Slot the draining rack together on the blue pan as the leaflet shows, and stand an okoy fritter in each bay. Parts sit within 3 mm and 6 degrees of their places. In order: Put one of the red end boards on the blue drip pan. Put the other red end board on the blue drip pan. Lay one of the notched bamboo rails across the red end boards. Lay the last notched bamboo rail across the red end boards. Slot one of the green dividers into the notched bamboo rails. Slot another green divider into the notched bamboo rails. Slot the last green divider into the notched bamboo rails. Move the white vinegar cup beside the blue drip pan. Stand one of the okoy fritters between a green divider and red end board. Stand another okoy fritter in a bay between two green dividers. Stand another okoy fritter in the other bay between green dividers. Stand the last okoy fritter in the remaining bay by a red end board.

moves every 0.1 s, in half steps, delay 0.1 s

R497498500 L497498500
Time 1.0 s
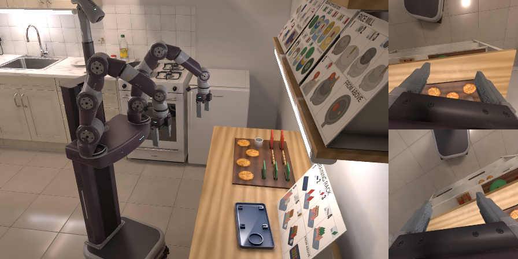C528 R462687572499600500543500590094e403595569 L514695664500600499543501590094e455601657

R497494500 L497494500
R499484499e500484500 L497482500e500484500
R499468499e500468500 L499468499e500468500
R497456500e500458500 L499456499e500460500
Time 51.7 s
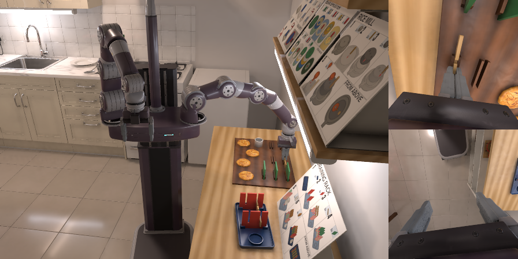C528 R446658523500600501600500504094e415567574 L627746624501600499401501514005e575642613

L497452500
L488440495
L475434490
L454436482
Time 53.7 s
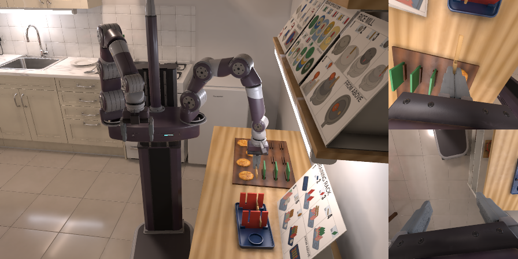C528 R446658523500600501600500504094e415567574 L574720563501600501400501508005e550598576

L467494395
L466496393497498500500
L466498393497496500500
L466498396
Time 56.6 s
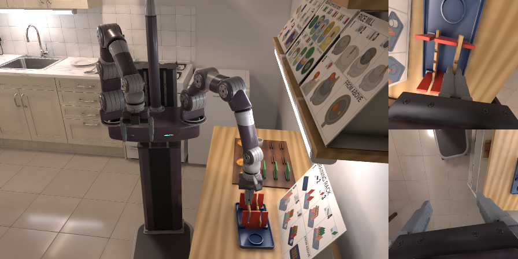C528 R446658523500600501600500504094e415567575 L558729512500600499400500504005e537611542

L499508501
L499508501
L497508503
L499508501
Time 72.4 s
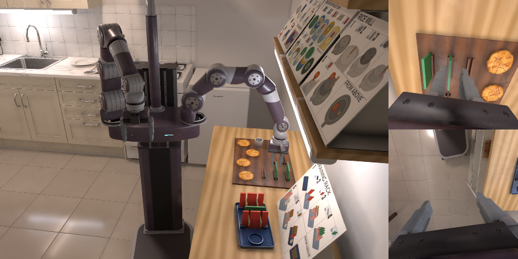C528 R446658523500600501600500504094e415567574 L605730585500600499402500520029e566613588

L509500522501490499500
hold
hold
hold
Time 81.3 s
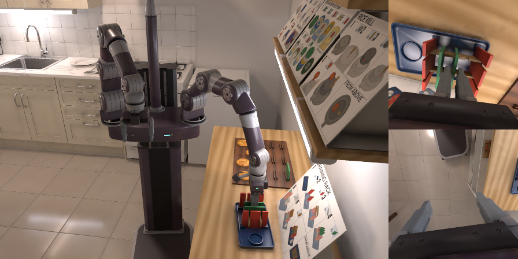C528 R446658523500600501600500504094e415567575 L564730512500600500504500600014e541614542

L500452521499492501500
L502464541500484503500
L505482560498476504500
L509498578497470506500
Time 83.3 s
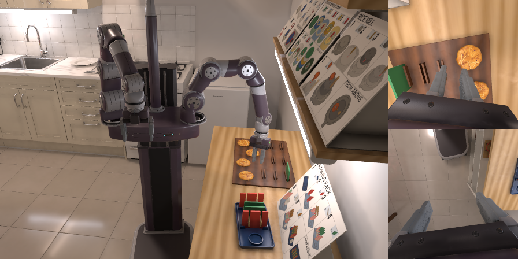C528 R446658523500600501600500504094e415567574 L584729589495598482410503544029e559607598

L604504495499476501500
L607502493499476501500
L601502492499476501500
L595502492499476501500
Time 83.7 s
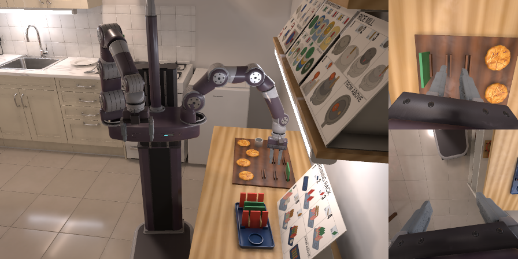C528 R446658523500600501600500504094e415567574 L606730588495598480403501526029e567615599

L577502495499482499500
L551500497499488499500
L527498497
hold
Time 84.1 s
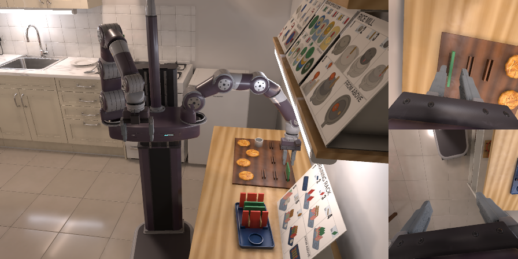C528 R446658523500600501600500504094e415567575 L621731587496598479401499514029e573624598

hold
hold
hold
hold
L500504500
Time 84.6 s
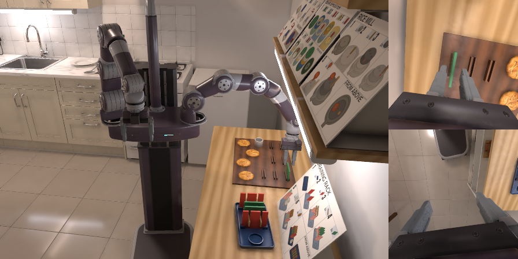C528 R446658523500600501600500504094e415567574 L621731587497598479401500514029e573625598

L499512499500498500500
L499522499
L500528500501498499500
L500524500
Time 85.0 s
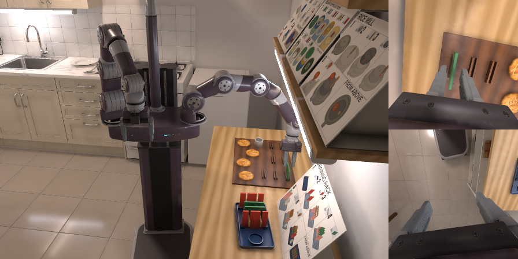C528 R446658523500600501600500504094e415567574 L622734587497598479401500514029e574627598

L497516500
L497508500
hold
hold
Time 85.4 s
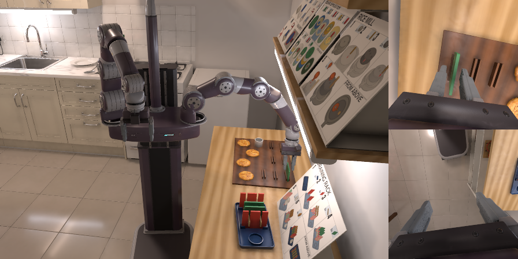C528 R446658523500600501600500504094e415567574 L622738587497598479401500513029e575631598

L499496501499500499470
hold
hold
L500498500
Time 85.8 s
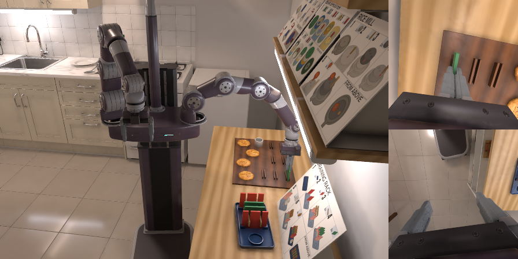C528 R446658523500600501600500504094e415567574 L622738587498598479401501513005e575631598

hold
L500490500
L500478500
L499462499
L496450498501500499500
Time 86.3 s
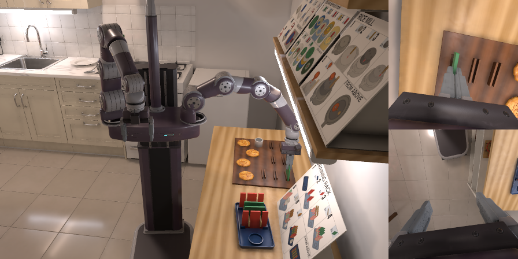C528 R446658523500600501600500504094e415567574 L622736587497598479401500513004e574629598

L485450492500506500500
L471456483500514500500
L455466474500524500500
L441476464500530503500
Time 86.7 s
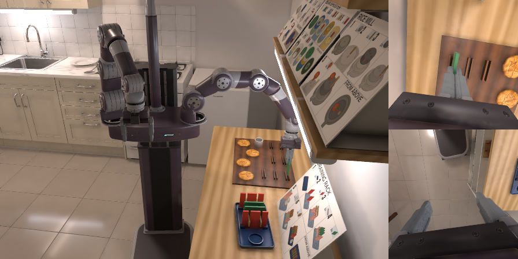C528 R446658523500600501600500504094e415567574 L619726585498598479402502518004e571619597

L433482458500534503500
L432484454499536501500
L436484450499536501500
L442484447500536503500
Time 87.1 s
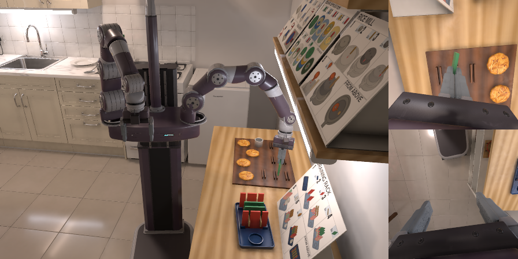C528 R446658523499600501600500504094e415567574 L606722576493598481409502541004e566611591

L449484444500536503500
L454482440499538501500
L455482438499538501500
L455484438500536500500
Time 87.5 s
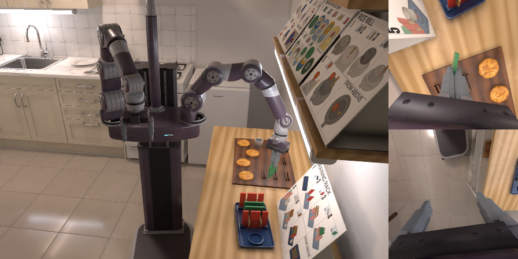C528 R446658523499600501600500504094e415567574 L595719564487598484424501565004e561605582

L455484438500536500500
L458484438499536501500
L458484438499536501500
L458482438499536501500
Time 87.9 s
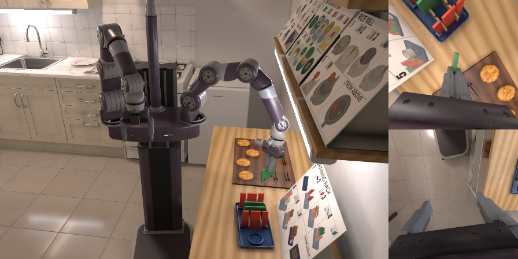C528 R446658523500600501600500504094e415567574 L585716550484598488444501583004e556602573

L458482438499536501500
L459486440500536500500
L459490440500536500500
L458494441499536501500
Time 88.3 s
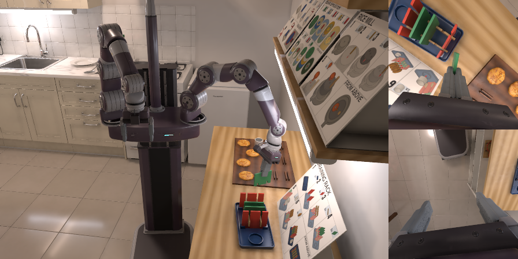C528 R446658523500600501600500504094e415567574 L576712537481598493469501595004e551601564

L460496441499534501500
L463500444499532501500
L468516456500526500500
L477530469500518500500
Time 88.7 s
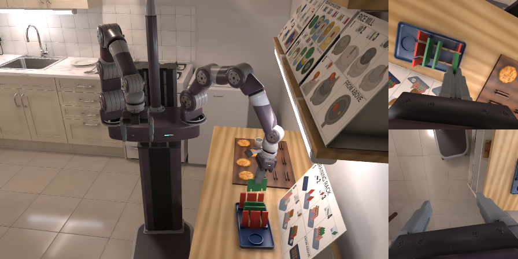C528 R446658523500600501600500504094e415567574 L568712523479598499495500600004e546602555

L488544484499510501500
L496550496
L499542501
L498526504
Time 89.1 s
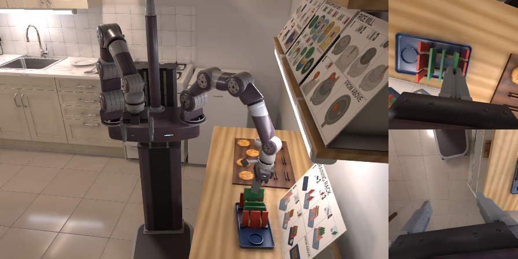C528 R446658523500600501600500504094e415567575 L565722519478598501505500600004e547610549

L497510503
hold
hold
hold
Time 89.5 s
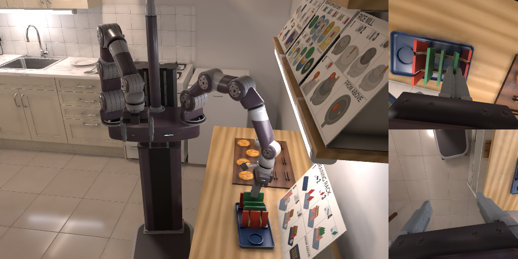C528 R446658523500600501600500504094e415567575 L565725519479598500504501600004e547612548

L500498503
L500502503
L499504501
L499506501501498499500
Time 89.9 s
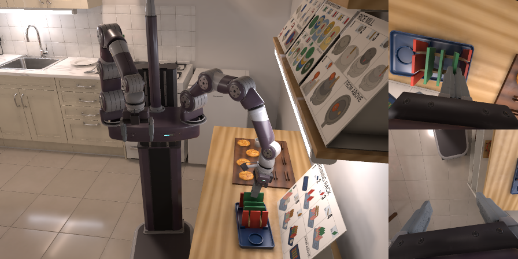C528 R446658523500600501600500504094e415567575 L565726519479598500504501600004e547613548

L499508501
L499508501500500500500
L497508503
L499508501
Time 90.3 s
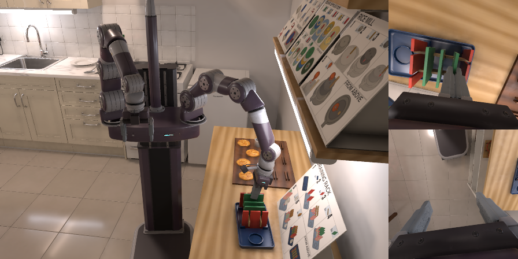C528 R446658523500600501600500504094e415567575 L565728519479598501504500600004e548615548

L499508501
L499508501
L499510501
L499508501
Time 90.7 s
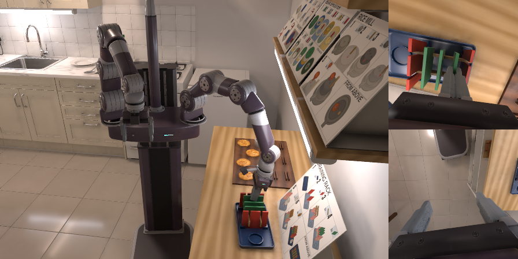C528 R446658523500600501600500504094e415567575 L565731519479598501504500600004e548616547

L499506501
L499506501
L500506503
hold
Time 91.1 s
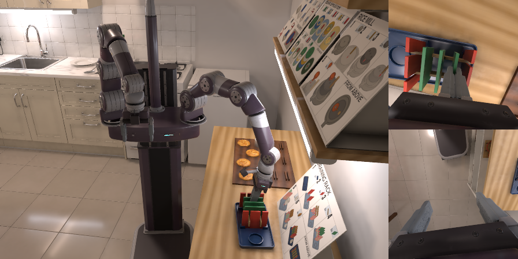C528 R446658523500600501600500504094e415567575 L565733519479598501504500600004e549618547

L499498501
hold
hold
hold
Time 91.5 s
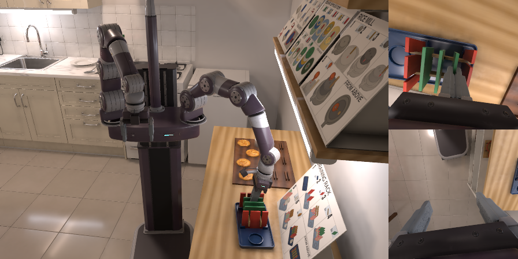C528 R446658523500600501600500504094e415567574 L565733519479598501504500600004e549618547

hold
hold
L500498503500500500510
hold
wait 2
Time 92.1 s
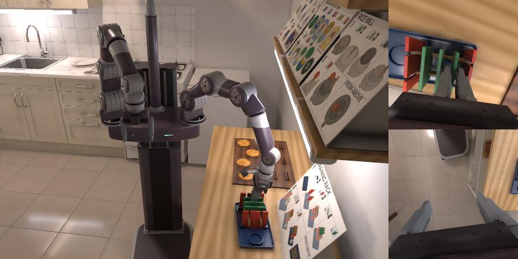C528 R446658523500600501600500504094e415567574 L565733519479598501504500600014e549619547

L496496501
L496488501
L497478503
L500462506
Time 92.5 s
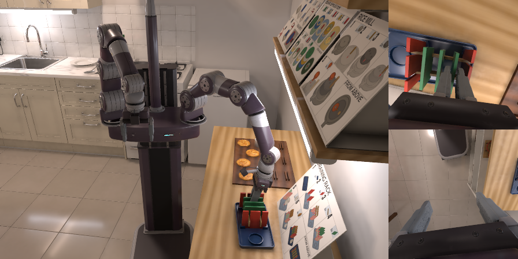C528 R446658523500600501600500504094e415567575 L565731519479598501504500600014e549618547

L501448510500498500540
L503454530501492499540
L507470553501486499540
L515488576501478499521
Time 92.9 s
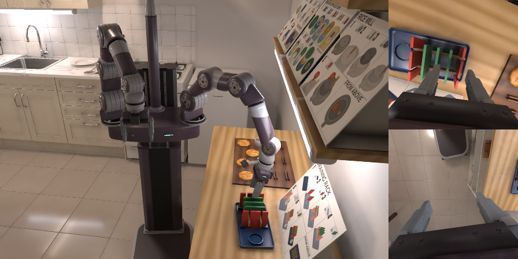C528 R446658523500600501600500504094e415567575 L566722523479598500499500600069e547610550

L519504596503474497500
L522510604504472496500
L520512606504470496500
L520512606504470496500
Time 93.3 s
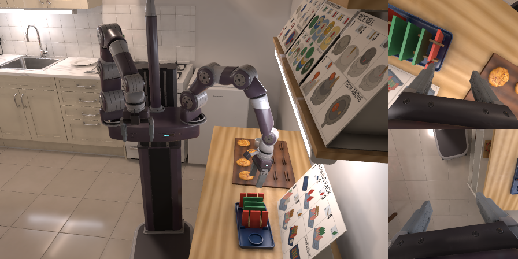C528 R446658523500600501600500504094e415567574 L571723544482598498479498598076e551605562

L520512606504470496500
L519512607504470496500
L521510607504472496500
L521510607504472496500
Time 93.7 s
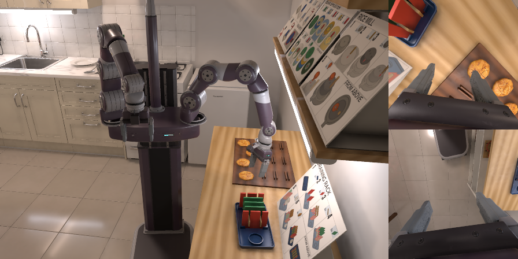C528 R446658523500600501600500504094e415567574 L576726567485599496457497590076e557605576

L521512607506470495500
L521512607506470495500
L523512606504470496500
L523512606504470496500
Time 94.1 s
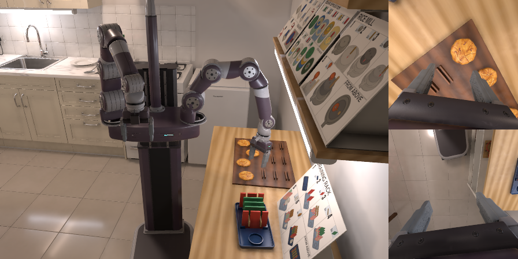C528 R446658523500600501600500504094e415567574 L581729590488599495438497578076e560606592

L521512607506470495500
L521510607506470495500
L523510606507472496500
L523512606506472497500
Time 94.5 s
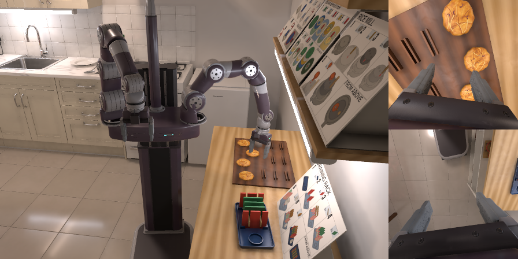C528 R446658523500600501600500504094e415567574 L587731613492600495422497562076e562610608

L521512607504470496500
L521512607506470495500
L521510607506470495500
L524510607504470496500
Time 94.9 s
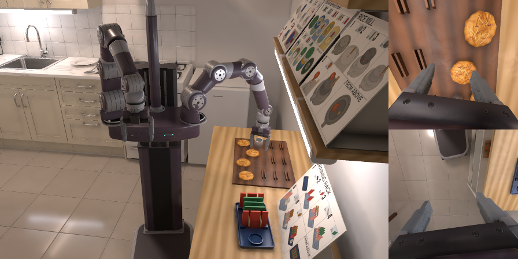C528 R446658523500600501600500504094e415567574 L592734636496600496410498543076e562615622

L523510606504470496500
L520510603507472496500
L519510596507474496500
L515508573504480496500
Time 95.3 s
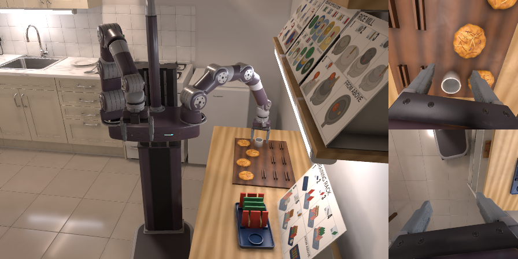C528 R446658523500600501600500504094e415567574 L597737659499600498403499522076e561624635

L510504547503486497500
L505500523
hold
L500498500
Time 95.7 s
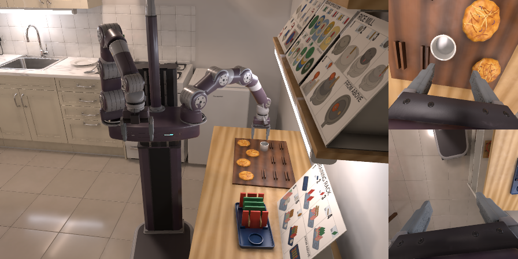C528 R446658524500600501600500504094e415567574 L599738668500600499401500514076e560629640

hold
L500498497
L502498490
L505498482
L513498469
